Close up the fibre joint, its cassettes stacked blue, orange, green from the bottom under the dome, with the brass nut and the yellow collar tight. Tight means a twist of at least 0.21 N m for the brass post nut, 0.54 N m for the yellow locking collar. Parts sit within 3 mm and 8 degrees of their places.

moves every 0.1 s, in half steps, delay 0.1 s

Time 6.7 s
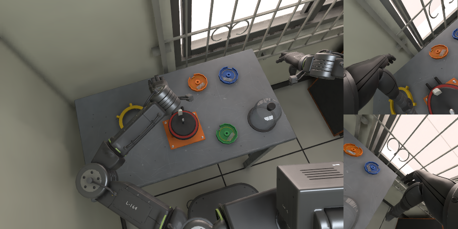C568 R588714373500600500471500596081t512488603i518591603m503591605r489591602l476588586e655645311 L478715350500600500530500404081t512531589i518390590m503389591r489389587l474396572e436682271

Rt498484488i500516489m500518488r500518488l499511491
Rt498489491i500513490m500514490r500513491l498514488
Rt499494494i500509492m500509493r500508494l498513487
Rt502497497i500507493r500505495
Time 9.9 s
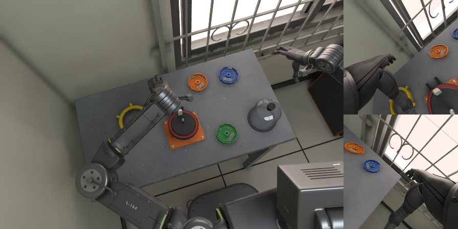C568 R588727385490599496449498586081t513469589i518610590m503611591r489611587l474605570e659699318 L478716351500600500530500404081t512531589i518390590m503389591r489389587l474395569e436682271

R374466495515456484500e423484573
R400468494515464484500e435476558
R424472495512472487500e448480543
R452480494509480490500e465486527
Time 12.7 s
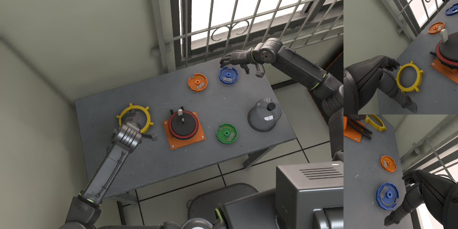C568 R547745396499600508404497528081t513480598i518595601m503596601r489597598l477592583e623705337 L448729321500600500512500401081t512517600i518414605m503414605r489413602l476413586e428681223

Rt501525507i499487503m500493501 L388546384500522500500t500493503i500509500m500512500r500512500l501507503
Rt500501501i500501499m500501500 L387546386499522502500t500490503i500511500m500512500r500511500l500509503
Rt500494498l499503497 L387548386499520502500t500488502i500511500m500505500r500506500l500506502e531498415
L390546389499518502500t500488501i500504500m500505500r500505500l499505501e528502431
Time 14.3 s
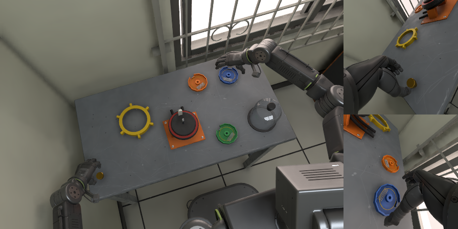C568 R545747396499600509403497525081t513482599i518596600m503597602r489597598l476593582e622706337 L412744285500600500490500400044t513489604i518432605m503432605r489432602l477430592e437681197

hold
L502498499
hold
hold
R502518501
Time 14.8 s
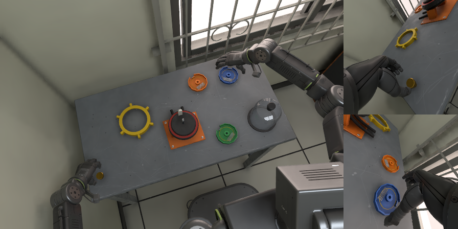C568 R546747396499600509403497525081t513482599i518596600m503597602r489597598l476593582e622706337 L412744285500600500490500400045t513489604i518432605m503432605r489432602l477430592e437681197

R503536503t500503501i500497501m500497501r500498502l500499500
R503548503t500505502m500498500
R506548502t500502501m500498501r500498501
R504540499502498501500t500503501
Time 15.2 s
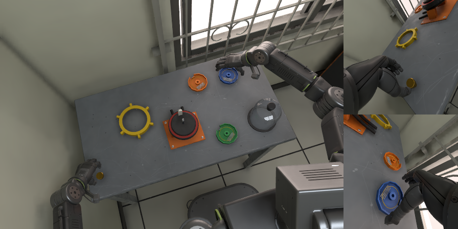C568 R546754397499600509403497525081t513486601i518594601m503595602r490595600l477590584e621709336 L412744285500600500490500400045t513489604i518432605m503432605r489432602l477430592e437681197

R502534499t500499500i500501500m500499501r500496502l499497502
R501522498t500505503i500495503m500493503r500491502l499495503
R502512499t500509503i500491504m500488502r500489502
Rt500510503i500489504m500490502r500496501l500497502
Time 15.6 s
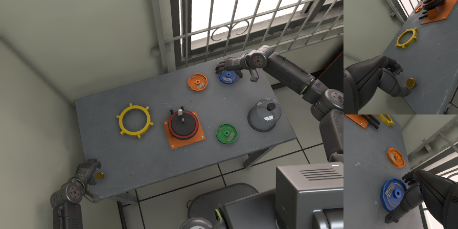C568 R546758397499600509403496524081t512487602i518592602m503591604r490589602l477585587e620711336 L412744285500600500490500400045t513489604i518432605m503432605r489432602l477430592e437681197

Rt500503501i500499500m500501500r500499500l500501499
R502500499t500506502i500501500m500501501l500502499
Rt500512503i500498501m500499501r500499500
Rt500513503i500495502
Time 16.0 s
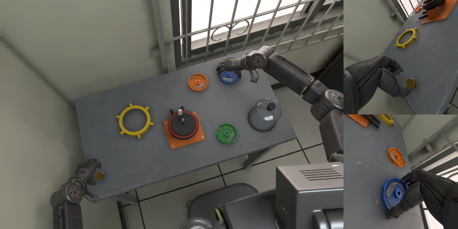C568 R546758397499600510403496524081t513493604i518589604m503589605r490586602l476585587e620711335 L412744285500600500490500400045t513489604i518432605m503432605r489432602l477430592e437681197

Rt500513503i500490503m500494501r500498500l500499501
R502498499r500497500l500498501
R501492498m500493500
R500476494
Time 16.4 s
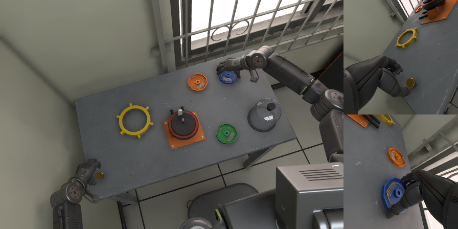C568 R546758397499600509403497524081t512493604i518588605m503588605r490583602l477582589e620711335 L412744285500600500490500400045t513489604i518432605m503432605r489432602l477430592e437681197

R493454488500498500500i499492502m500494500
R476430466499492502500
R458414444499486502500e505466510
R443408423500482500500 L502498499
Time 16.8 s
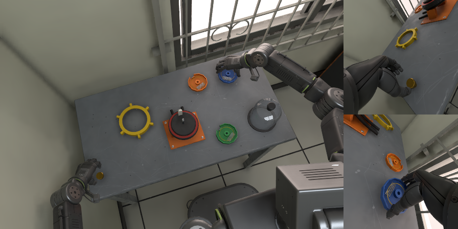C568 R542749393498600509402496521081t512493604i517588605m503588605r490583602l477582589e621708336 L412744285500600500490500400045t513489604i518432605m503432605r489432602l477430592e437681197

R436408413500478500500
R430412405500474500500
R426414402498472499500
R423418399498470499500
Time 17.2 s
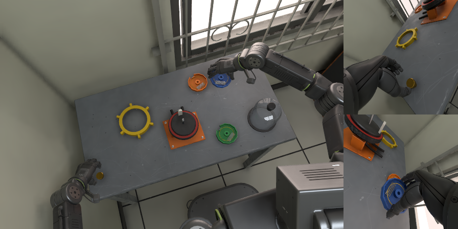C568 R533737381497599510401496510081t512493604i517588605m503588605r490583602l477582589e621704338 L412744285500600500490500400045t513489604i518432605m503432605r489432602l477430592e437681197

R420424396498470499500
R418430393499470502500
R417438391499470502500
R416446388499472502500e428476511
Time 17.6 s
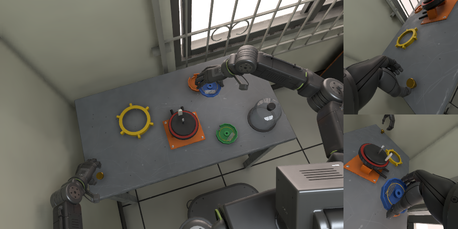C568 R518723362496600509400496492081t512493604i517588605m503588605r490583602l477582589e611699341 L412744285500600500490500400045t513489604i518432605m503432605r489432602l477430592e437681197

R414458386498472499500e423478507
R413474383498474499500e420484502
R415490384500476500500
R424508397499480502500e427496493
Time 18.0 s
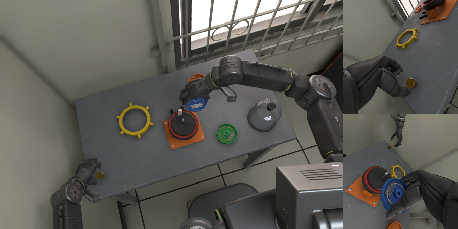C568 R505718346495600508402497479081t512493604i517588605m503588605r490583602l477582589e602696341 L412744285500600500490500400045t513489604i518432605m503432605r489432602l477430592e437681197

R439520416499486502500e445490495
R461520447e468490497
R483512472499496502500e484490499
Re492496500
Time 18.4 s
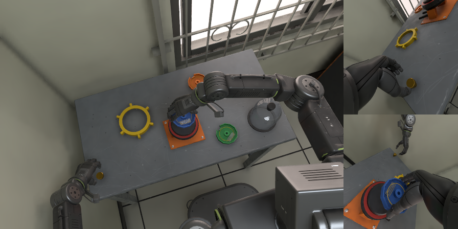C568 R495721333494600507404497471081t512493604i517588605m503588605r490583602l477582589e591695341 L412744285500600500490500400045t513489604i518432605m503432605r489432602l477430592e437681197

hold
hold
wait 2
R504502501494498498500
R504504501491496495500
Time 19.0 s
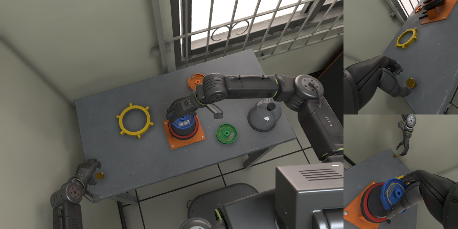C568 R495721333494600507404496471081t512493604i517588605m503588605r490583602l477582589e591695341 L412744285500600500490500400045t513489604i518432605m503432605r489432602l477430592e437681197

R504510501489496495500
R504514501
R504516501
R502516499
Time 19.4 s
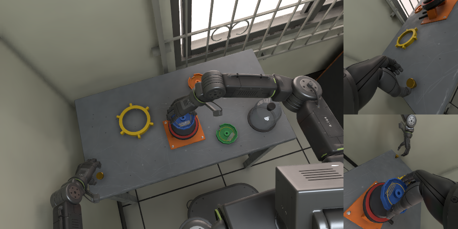C568 R495724333496600502405497469081t512493604i517588605m503588605r490583602l477582589e591696340 L412744285500600500490500400045t513489604i518432605m503432605r489432602l477430592e437681197

R502510499t500512502i500492502
hold
hold
hold
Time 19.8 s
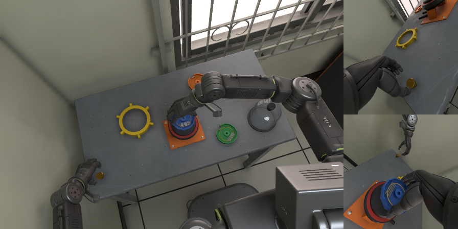C568 R495725333496600502405497469081t512493604i518587605m503587605r490583602l477582589e591697340 L412744285500600500490500400045t513489604i518432605m503432605r489432602l477430592e437681197

R504510499t500516503i500491503m500494501
R504524499t500526502i500486503m500491501
R504536499t500529502i500484503m500490501
R502540499t500529502i499482504m500488501r500498500l500499500
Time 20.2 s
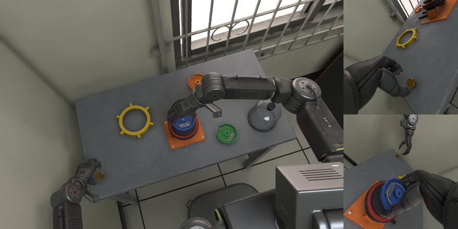C568 R495728333496600502405497469080t512495605i518588605m503588605r490583602l477582589e591698340 L412744285500600500490500400045t513489604i518432605m503432605r489432602l477430592e437681197

R502538499m501487501
R502534499
R502528499t501529502
R502522499
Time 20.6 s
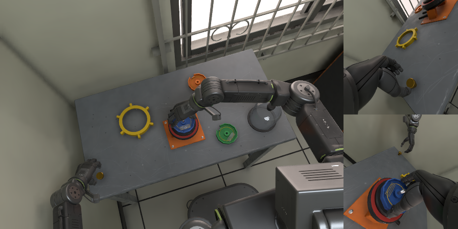C568 R495734333496600502405497469080t512494605i518587605m504587606r490582602l477578590e592702339 L412744285500600500490500400045t513489604i518432605m503432605r489432602l477430592e437681197

R504514499
hold
hold
R502502499t501522503i500488503m500492501
R502496499t500507501i500496501m500497500l500501500
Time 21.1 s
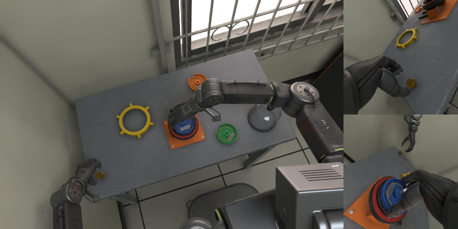C568 R495735333496600502405496469080t512494605i517587605m503587606r490581602l477578590e592703339 L412744285500600500490500400045t513489604i518432605m503432605r489432602l477430592e437681197

R502474499t500499500i500501500m500501500r500501500
R502446499t500499500i500501500m500501500r500502500
R505416504t500499500i500502500m500502500r500503500l500502499
R507402512500502500500t500501500i500499500m500499500r500499500l500499500e492440512
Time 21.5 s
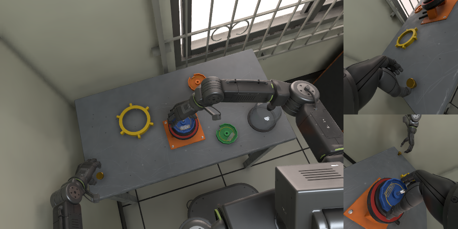C568 R495729333496600502405497469081t512492604i518588605m503588606r489583602l477579590e591699340 L412744285500600500490500400045t513489604i518432605m503432605r489432602l477430592e437681197

R516414540502504501500t500496498i500504498m500504498r500507500l500506497e506432514
R523436573502506501500t500490495i500510494m500509495r500514496l499514492e515440513
R534470608502508501500i500511494m500508496e523464509
R541498631504510501500i500507496
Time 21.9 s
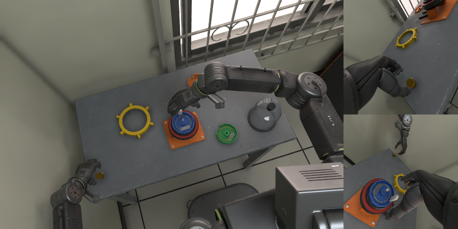C568 R497718341496600503404497471081t512487602i518592603m503594603r489592600l477588585e592692341 L412744285500600500490500400045t513489604i518432605m503432605r489432602l477430592e437681197

R544524642504512501500l500504497
R544544642506514502500
R542562635506514502500l500501499
R540578628506514502500
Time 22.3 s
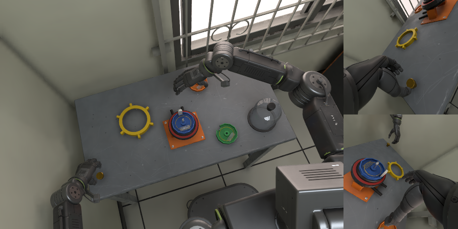C568 R504723366496600504402497478081t512483599i518596600m503597601r489597598l476594581e595692342 L412744285500600500490500400045t513489604i518432605m503432605r489432602l477430592e437681197

R538594619506514502500
R534606606506514502500
R528606583
R522596560504508499500
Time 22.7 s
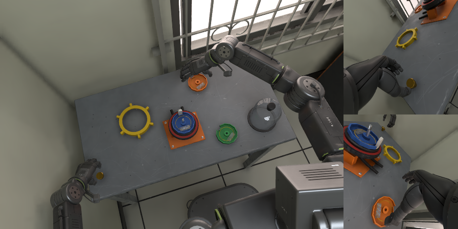C568 R509737382495600506401496485081t512483599i518596600m503597601r489597598l476594581e593697341 L412744285500600500490500400045t513489604i518432605m503432605r489432602l477430592e437681197

R513566535
hold
hold
R502504499
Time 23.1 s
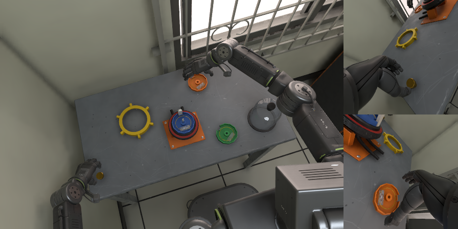C568 R511747389496600507401497487081t512483599i518596600m503597601r489597598l476594581e588701339 L412744285500600500490500400045t513489604i518432605m503432605r489432602l477430592e437681197

hold
hold
hold
hold
R502516499
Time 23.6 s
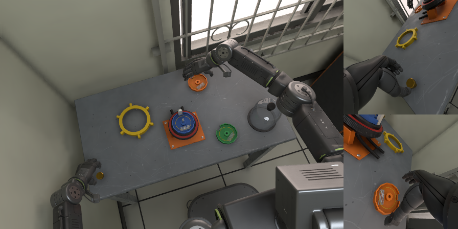C568 R511748389496600508401497487081t512483599i518596600m503597601r489597598l476594581e588701339 L412744285500600500490500400045t513489604i518432605m503432605r489432602l477430592e437681197

R502534499502498501500t500502502i500497502m500498502r500498502l500498502
R502546499t500503501i500498501m500499500r500497502
R501546496t500508503i500495502m500498501
R503540497500498500500t500503501i500498501
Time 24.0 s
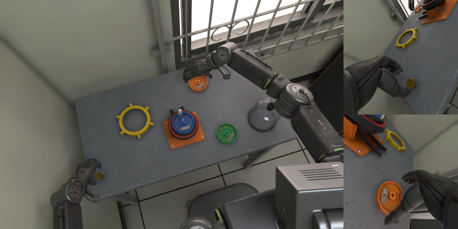C568 R511753389496600508401497486081t512485601i518594601m503595602r489595600l476593582e587703338 L412744285500600500490500400045t513489604i518432605m503432605r489432602l477430592e437681197

R503532497t500499500i500498502m500498502r500496502l500494504
R503522497t500503502i500494503m500492503r500491502l500493505
R502512499t500509503i500491503m500488503r500489502
Ri500494502m500494501r500496501
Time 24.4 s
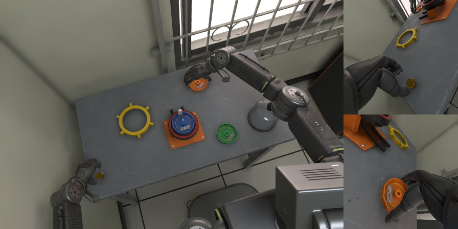C568 R511758389496600508401497485081t512487602i518590604m503591604r490589602l476587586e584705336 L412744285500600500490500400045t513489604i518432605m503432605r489432602l477430592e437681197

Rt501503501m500496500r500496500l500497501
Rt500499500i500496501m500499500r500495500l500496502
Rt500504501i500492502m500497501
Rt500511502i500490502m500496501
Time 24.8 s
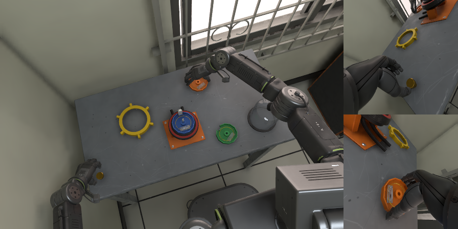C568 R511758389496600508401497485081t512490603i518585605m503586605r490581602l477580590e584705336 L412744285500600500490500400045t513489604i518432605m503432605r489432602l477430592e437681197

Rt500513503i500492502
R502496499t500517504i500489501m500493500r500498500l500499501
R503490497r500495500l500497501
R502466494499502502500e518484509
R499440487499504502500r500498500
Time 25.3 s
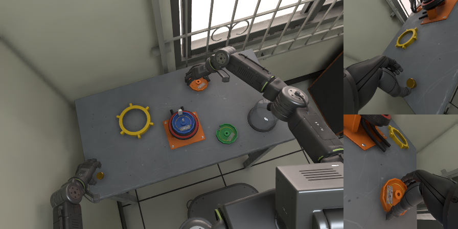C568 R511757389496600508401497486081t512490603i518583605m503584605r489578602l477578591e585705337 L412744285500600500490500400045t513489604i518432605m503432605r489432602l477430592e437681197

R494408465499510502500
R486390440500514500500
R479382415500518500500
R475384399500522500500
